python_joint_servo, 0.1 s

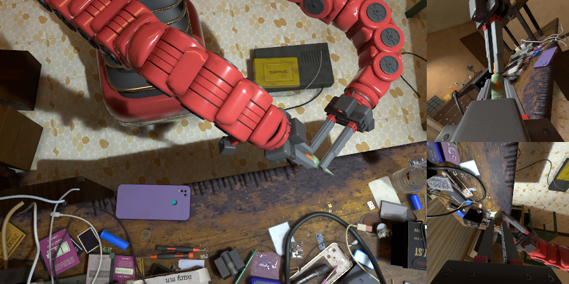R joints -22 27 -8 8 15 -27 -45, 668 322 183, 23 55 -80, -97 15 -18, 15. L joints 68 17 -12 7 75 -32 -131, 671 345 154, 67 -74 -1, -62 -55 -56, 28. Torso joints 612. Camera 782 123 888, -24 4 -97, 18 98 0
right.servo_j([-0.391, 0.466, -0.139, 0.147, 0.257, -0.474, -0.785])
right.gripper.move(0.015)
left.servo_j([1.179, 0.302, -0.201, 0.126, 1.310, -0.554, -2.288])
left.gripper.move(0.028)
torso.move(0.612)

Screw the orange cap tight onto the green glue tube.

right.servo_j([-0.464, 0.464, -0.089, 0.152, 0.282, -0.482, -0.144])
right.gripper.move(0.013)
left.servo_j([1.180, 0.303, -0.201, 0.125, 1.312, -0.553, -2.289])
left.gripper.move(0.026)
